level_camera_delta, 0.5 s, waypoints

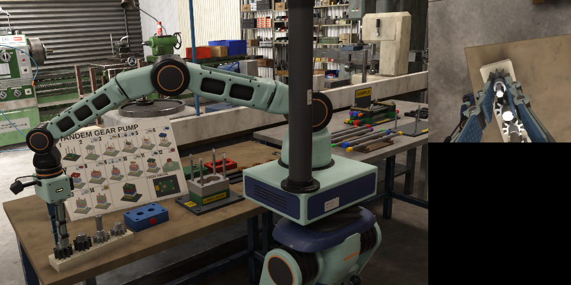R -437 532 1007, 0 100 1, -68 -1 74, 21. Base. Camera 608, -1 27 96, 100 5 0

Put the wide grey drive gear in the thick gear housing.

R501464503500500500489 B500500500
